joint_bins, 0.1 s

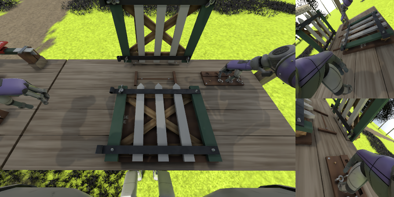R joints 88 59 -82 45 128 -58 -77, 545 -462 873, 0 0 -100, 71 71 0, 17, tips 15 25 124, 15 70 125, 7 43 74, -10 40 66. L joints 91 108 -83 108 129 -61 -74, 311 430 991, 0 0 -100, -50 87 0, 36, tips 15 -21 124, 24 -72 126, 6 -72 125, -10 -40 66. Torso joints 461. Base. Head 0 60. Camera 138 0 1331, 50 0 -87, 0 -100 0

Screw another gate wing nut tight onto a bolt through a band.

126 123 129 120 129 126 124 44 128 128 128 128 128 128 128 128 128 128 128 128 128 128 128 128 128 128 128 96 128 128 128 128 128 128 128 128 128 128 128 128 128 128 128 128 128 128
